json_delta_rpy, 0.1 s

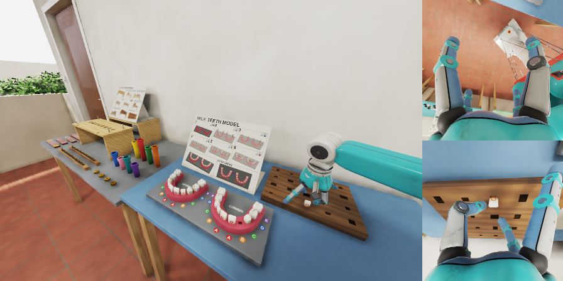R 325 -534 873, 5 -21 -98, 95 -30 12, 33, tips 0 -23 123, 95 0 110, 0 23 124, -94 0 110. L 391 90 1364, 0 0 -100, 0 -100 0, 126, tips 0 73 123, 73 0 123, 0 -73 123, -73 0 123. Base. Head -29 23. Camera 157 -44 1250, 81 -44 -39, -48 -88 0

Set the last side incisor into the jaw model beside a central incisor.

{"right": {"rotation": {"roll": 1.2, "pitch": -0.1, "yaw": -4.1}, "grip": 0.27}}
